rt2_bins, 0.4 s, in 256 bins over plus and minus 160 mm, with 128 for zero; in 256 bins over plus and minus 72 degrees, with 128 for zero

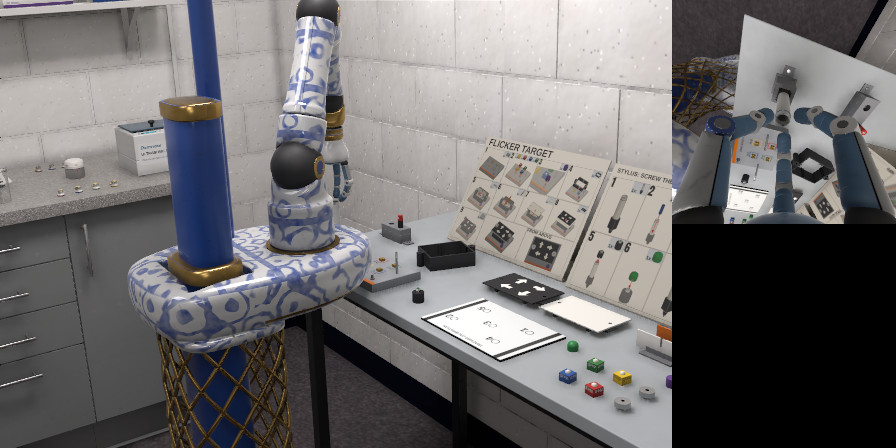R 319 298 161, -1 0 -100, 98 -20 0, 28, tips 0 -22 146, 19 11 146, -19 11 147. Base. Camera -712 -1475 712, 48 83 -29, 86 -52 -5

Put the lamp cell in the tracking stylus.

0 143 126 135 130 126 126 224 128 130 127 125 126 126 131 126 126 128 128 128
